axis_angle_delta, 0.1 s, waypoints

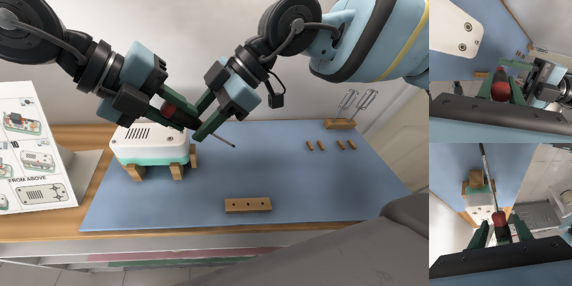R 437 -50 208, 0 68 -73, -100 0 0, 52. L 438 -28 231, 1 -70 -71, 0 -71 70, 30. Base. Head -15 48. Camera 191 -20 427, 65 -17 -74, -26 -97 0

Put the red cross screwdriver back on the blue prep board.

right position: 0.0 -0.1 0.1; rotation: 0.00 0.03 1.00 0.5; gripper: 2.0
left position: 0.0 0.0 0.0; rotation: 0.31 -0.88 -0.37 0.5; gripper: 1.8
base: 0.0 0.0 0.0
head: 0.4 0.0
